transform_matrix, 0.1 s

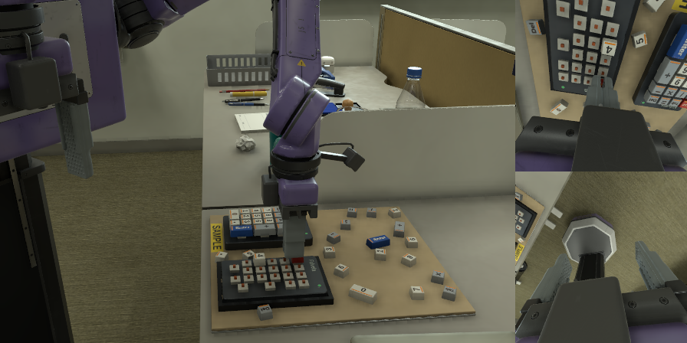R 386 -175 271, 0 0 -100, 0 -100 0, 94. L 463 164 54, 0 0 -100, -64 77 0, 4. Base. Camera 794 -404 466, -52 75 -40, 82 57 -1
right matrix: 1.000 0.001 0.002 0.386 0.001 -1.000 0.002 -0.175 0.002 -0.002 -1.000 0.271; gripper: 0.094
left matrix: -0.767 -0.642 0.003 0.463 -0.642 0.767 0.002 0.164 -0.004 0.000 -1.000 0.054; gripper: 0.004
base: 0.000 0.000 0.000

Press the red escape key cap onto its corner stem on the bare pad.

right matrix: 1.000 0.001 0.001 0.386 0.001 -1.000 0.001 -0.175 0.001 -0.001 -1.000 0.270
left matrix: -0.767 -0.642 -0.001 0.463 -0.642 0.767 0.004 0.164 -0.002 0.003 -1.000 0.044; gripper: 0.007
